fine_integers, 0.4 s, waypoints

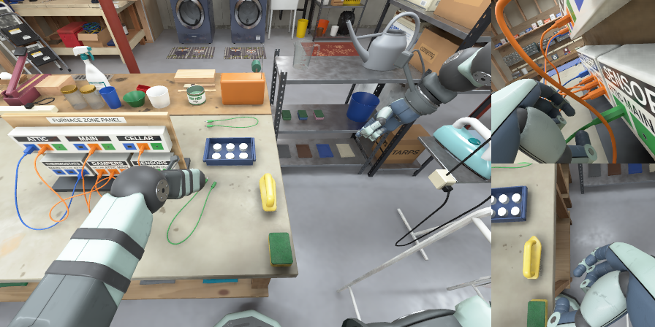R 462 -333 350, -19 80 -57, 59 -37 -72, 20, tips 14 17 91, 14 62 92, 5 37 62, -8 34 55. L 619 297 81, 48 38 -79, 4 -91 -41, 13, tips 14 -21 90, 14 -57 92, 5 -37 63, -8 -34 56. Base. Head -8 49. Camera 133 -14 677, 65 -10 -75, -15 -99 0
46179,-33340,35048,-20293,-7930,-1549,1969,1359,1714,9051,1353,6218,9184,521,3669,6220,-850,3360,5547,61861,29703,8086,-26334,920,-6847,1316,1411,-2102,9042,1423,-5687,9165,529,-3669,6297,-839,-3375,5557,0,0,0,-1465,8495

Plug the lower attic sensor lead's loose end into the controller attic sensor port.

46155,-33361,35036,-20307,-7931,-1546,1983,1351,1695,9050,1317,6219,9174,521,3671,6231,-852,3351,5622,53836,30193,9668,-26342,900,-6792,1229,1402,-2106,9068,1418,-5773,9164,527,-3681,6256,-838,-3393,5550,1,19,0,-1465,8495
